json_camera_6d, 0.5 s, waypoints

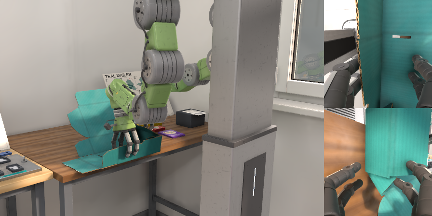R -102 98 1732, -28 84 -47, -48 -55 -69, 82, tips 18 -38 146, 18 60 149, -18 39 147, -18 -38 146. L -132 179 1505, 17 98 4, -67 8 73, 65, tips 19 70 146, 18 -12 145, -18 -11 146, -18 69 146. Base. Camera 1324, 2 -98 -21
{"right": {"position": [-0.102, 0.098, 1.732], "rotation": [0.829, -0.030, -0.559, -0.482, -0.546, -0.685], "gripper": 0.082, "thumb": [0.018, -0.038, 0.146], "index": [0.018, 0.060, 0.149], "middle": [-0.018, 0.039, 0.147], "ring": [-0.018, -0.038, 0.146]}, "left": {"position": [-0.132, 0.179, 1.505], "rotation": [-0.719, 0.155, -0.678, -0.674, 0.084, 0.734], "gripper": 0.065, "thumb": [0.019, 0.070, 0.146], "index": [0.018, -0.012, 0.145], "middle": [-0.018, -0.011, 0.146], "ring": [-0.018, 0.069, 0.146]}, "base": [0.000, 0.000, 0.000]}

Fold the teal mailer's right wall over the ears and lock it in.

{"right": {"position": [-0.100, 0.097, 1.725], "rotation": [0.683, 0.071, -0.727, -0.643, -0.414, -0.644], "gripper": 0.086, "thumb": [0.018, -0.038, 0.146], "index": [0.018, 0.064, 0.149], "middle": [-0.018, 0.035, 0.147], "ring": [-0.018, -0.038, 0.146]}, "left": {"position": [-0.131, 0.190, 1.506], "rotation": [-0.717, 0.153, -0.680, -0.664, 0.144, 0.733], "gripper": 0.051, "thumb": [0.019, 0.065, 0.147], "index": [0.018, 0.000, 0.140], "middle": [-0.018, -0.003, 0.143], "ring": [-0.018, 0.071, 0.146]}, "base": [0.000, 0.000, 0.000]}
